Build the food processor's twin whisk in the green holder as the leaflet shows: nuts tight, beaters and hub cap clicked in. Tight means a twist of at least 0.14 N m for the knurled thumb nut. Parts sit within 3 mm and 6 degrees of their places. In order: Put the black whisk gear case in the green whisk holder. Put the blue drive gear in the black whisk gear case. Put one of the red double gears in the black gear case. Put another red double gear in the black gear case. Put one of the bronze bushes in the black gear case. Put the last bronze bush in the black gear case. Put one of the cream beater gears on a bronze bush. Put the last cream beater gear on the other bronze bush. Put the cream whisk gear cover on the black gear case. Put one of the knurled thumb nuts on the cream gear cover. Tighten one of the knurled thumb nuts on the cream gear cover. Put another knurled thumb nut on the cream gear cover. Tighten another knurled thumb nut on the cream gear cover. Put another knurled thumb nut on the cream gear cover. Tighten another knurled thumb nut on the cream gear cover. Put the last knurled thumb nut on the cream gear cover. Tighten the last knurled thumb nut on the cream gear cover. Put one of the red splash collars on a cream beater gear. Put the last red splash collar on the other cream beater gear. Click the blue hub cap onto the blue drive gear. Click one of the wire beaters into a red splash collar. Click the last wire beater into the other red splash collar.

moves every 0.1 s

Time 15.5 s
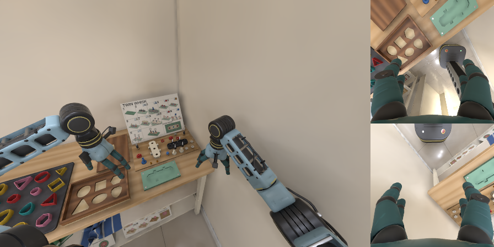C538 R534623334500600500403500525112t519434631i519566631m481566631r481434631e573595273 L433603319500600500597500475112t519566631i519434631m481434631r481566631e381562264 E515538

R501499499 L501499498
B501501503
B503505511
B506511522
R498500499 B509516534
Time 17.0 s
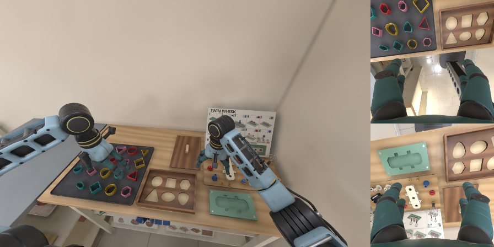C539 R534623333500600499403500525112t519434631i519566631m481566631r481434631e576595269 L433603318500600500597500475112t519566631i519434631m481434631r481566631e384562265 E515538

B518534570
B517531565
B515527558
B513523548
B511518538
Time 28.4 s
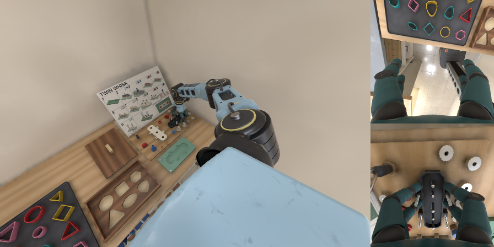C551 R494664402500600500572500431040t519473631i519529631m481529631r481473631e536574349 L396599195500600500556500583112t519566631i519434631m481434631r481566631e430558128 E444551

hold
hold
R500493499
R500485498
R501472494
R502465486
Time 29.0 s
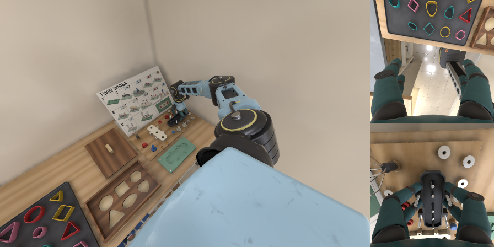C551 R494658401500600500572500431040t519473631i519529631m481529631r481473631e539571349 L396599195500600500556500583112t519566631i519434631m481434631r481566631e431558128 E444551

R503466471
R503473455
R503484443
R503492438499499500500
R503498436
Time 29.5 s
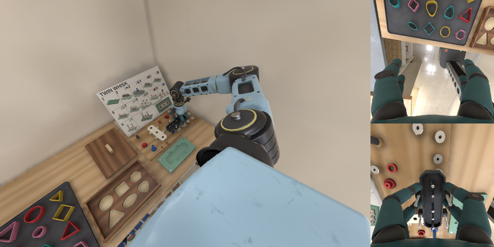C551 R495650382500600502573501431040t519473631i519529631m481529631r481473631e554562348 L396599195500600500556500583112t519566631i519434631m481434631r481566631e430558128 E444551

R504500435
R504500435
R504500435498499500500
R504501436
R504504438
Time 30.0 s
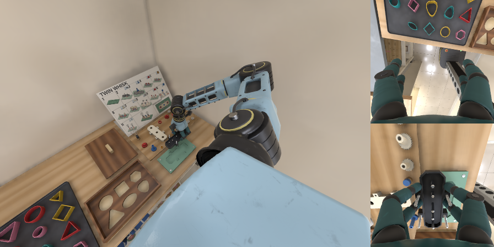C551 R496650354500600501574501432040t519473631i519529631m481529631r481473631e562557346 L396599195500600500556500583112t519566631i519434631m481434631r481566631e430558128 E444551

R503515448
R502525461
R501529477
R501525489
R501515496
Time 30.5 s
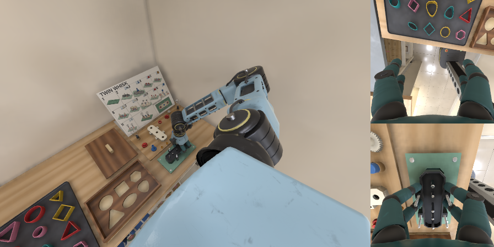C551 R497660341500600500574500432040t519473631i519529631m481529631r481473631e560562346 L396599195500600500556500583112t519566631i519434631m481434631r481566631e430558128 E444551

R502506498
hold
hold
hold
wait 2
R500500500
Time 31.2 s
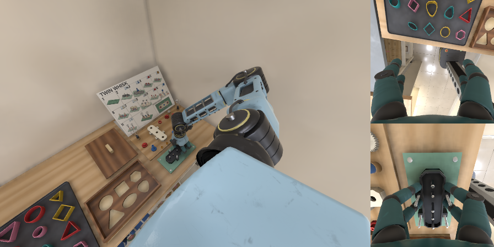C551 R497661341500600500574500432040t519473631i519529631m481529631r481473631e560562346 L396599195500600500556500583112t519566631i519434631m481434631r481566631e430558128 E444551

hold
R500499500
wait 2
R501502500500499500500
R502504500499499500500
R502504500
R502504499
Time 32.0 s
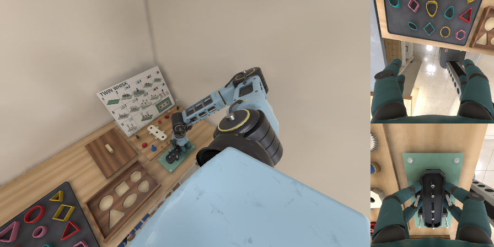C551 R497662342500600499574499433040t519473631i519529631m481529631r481473631e559563346 L396599195500600500556500583112t519566631i519434631m481434631r481566631e430558128 E444551

R501504499
R501504499
hold
R501501499
hold
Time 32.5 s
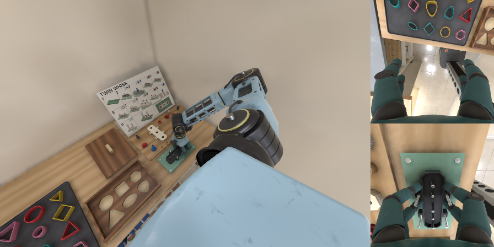C551 R497663341500600499574499433040t519473631i519529631m481529631r481473631e559564346 L396599195500600500556500583112t519566631i519434631m481434631r481566631e430558128 E444551

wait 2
R500500500t500508499i500486497m500486497r500513497
Rt500501500i500501500m500500499r500500499
Rt500498500i500502500m500502500r500498500
R501498499t500496500i500504500m500504500r500496500
R501491499t500494500i500505500m500505500r500494500
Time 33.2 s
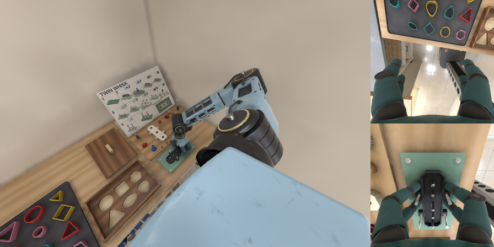C551 R497663341500600499574499433047t519469631i519533631m481532631r481469631e559564346 L396599195500600500556500583112t519566631i519434631m481434631r481566631e430558128 E444551

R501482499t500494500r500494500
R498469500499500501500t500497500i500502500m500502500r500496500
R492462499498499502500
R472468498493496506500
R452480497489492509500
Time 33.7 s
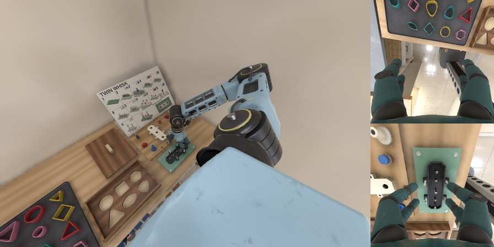C551 R491651341496600495576499435054t519465631i519535631m481535631r481465631e561559346 L396599195500600500556500583112t519566631i519434631m481434631r481566631e430558129 E444551

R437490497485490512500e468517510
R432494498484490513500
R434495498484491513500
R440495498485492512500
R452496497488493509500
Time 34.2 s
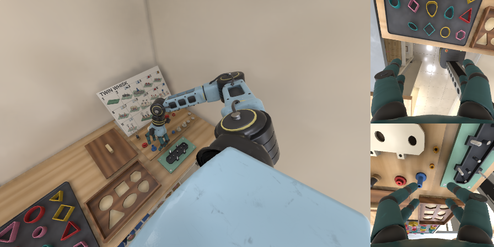C551 R464648340482594470585499447054t519465631i519535631m481535631r481465631e546567349 L396599195500600500556500583112t519566631i519434631m481434631r481566631e430558128 E444551

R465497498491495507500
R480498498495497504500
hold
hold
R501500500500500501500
